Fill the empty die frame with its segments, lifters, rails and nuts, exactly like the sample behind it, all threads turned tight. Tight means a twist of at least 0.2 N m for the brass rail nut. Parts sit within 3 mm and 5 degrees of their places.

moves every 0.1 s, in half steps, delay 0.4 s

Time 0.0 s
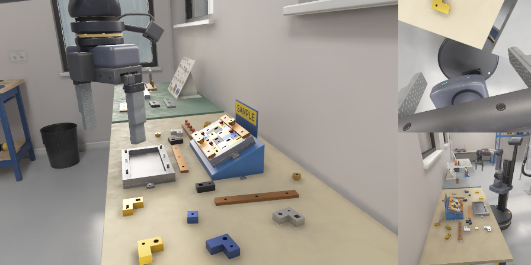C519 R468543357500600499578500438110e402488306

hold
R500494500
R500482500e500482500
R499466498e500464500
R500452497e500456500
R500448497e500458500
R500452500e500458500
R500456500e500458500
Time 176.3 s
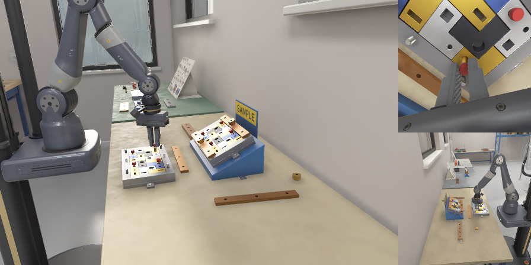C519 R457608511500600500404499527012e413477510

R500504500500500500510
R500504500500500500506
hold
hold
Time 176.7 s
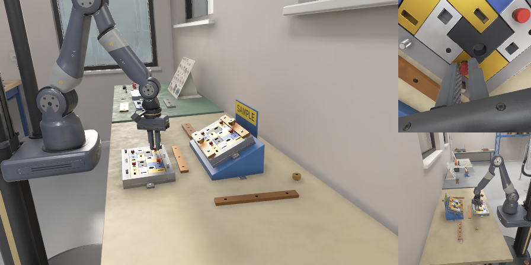C519 R457611511499600500404499527012e416478510

hold
hold
R502472499499494498540
R512448503499488498500
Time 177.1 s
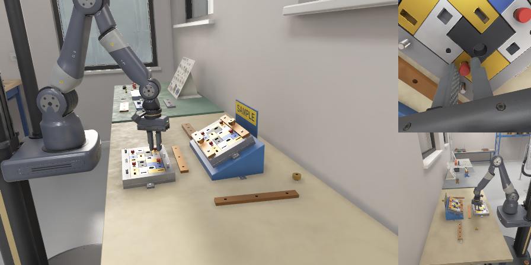C519 R457611511499600500404499527018e417479510

R552452513497476500500
R591474522497466500500
R591512522497462500500
R569542516497460500500
R539550508497460500500
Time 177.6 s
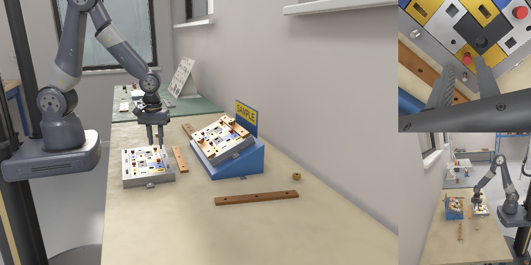C519 R460604512500600499402500520033e412476511

R517542502497464500500
R503522500497480500500
R499506498499494498500
hold
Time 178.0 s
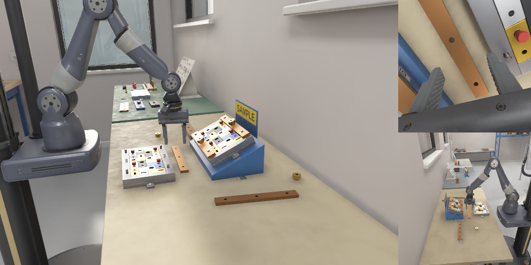C519 R477608516500600497400500491058e423482513

hold
hold
hold
hold
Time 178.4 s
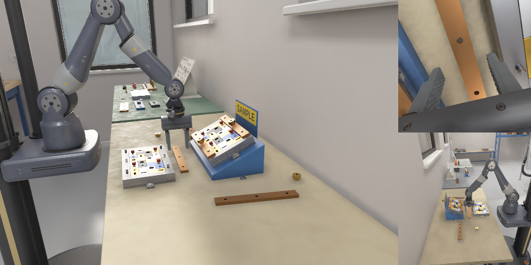C519 R478613516501600496402500478058e428486514

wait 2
R496518498500500500486
R494536499500500500480
R497536500
R500524500
R499512498
hold
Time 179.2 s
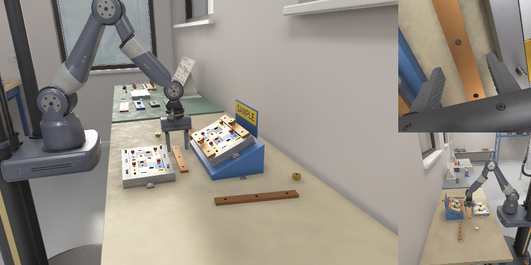C519 R478615516501600496402500478052e429486514

hold
R500498500500500500462
hold
hold
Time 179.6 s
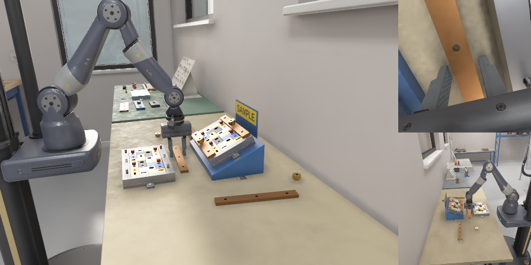C519 R478620516501600496402500478038e433489515

hold
hold
hold
R497472500
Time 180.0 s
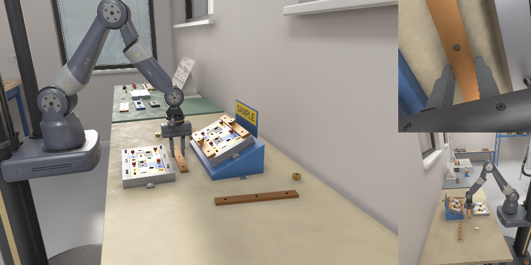C519 R478620516501600496402500478028e433489515

R494444495
R482416479500498500500
R464408462500496500500
R448438447499496498500
R443482440
R459514456498498501500
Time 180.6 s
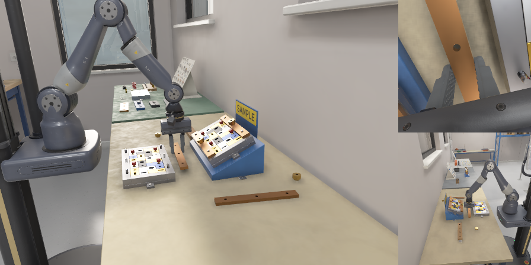C519 R478615516501600496402500478028e429486514

R479522476498498501500
R492514493
R499502498
hold
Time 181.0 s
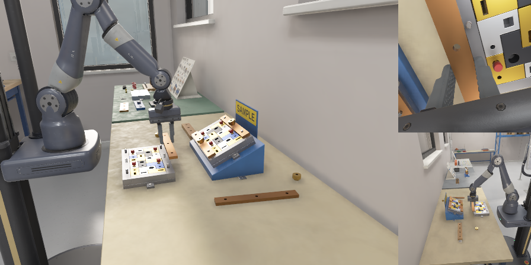C519 R468603506502600497403501476028e415478509

R499496498
hold
R499500498
R502504499497500500500
